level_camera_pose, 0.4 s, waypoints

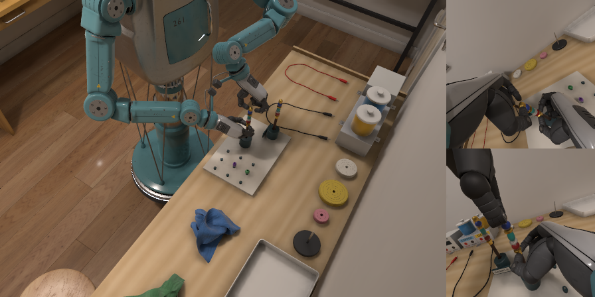R 145 1026 847, 70 50 51, 59 0 -81, 1, tips 18 34 106, 19 55 108, 6 45 62. L 143 943 847, -1 100 0, -95 -1 32, 8, tips 17 -30 106, 18 -63 108, 6 -43 74. Base. Camera 1133, 4 81 59, 100 -5 0
R536757462570550551559500419001t500500500i500500500m500500500 L536736462499600500405499532008t500500500i500500500m500500500 B500500500

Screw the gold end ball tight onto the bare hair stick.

Rt501507497i502493496 L535736462500600500400500507007
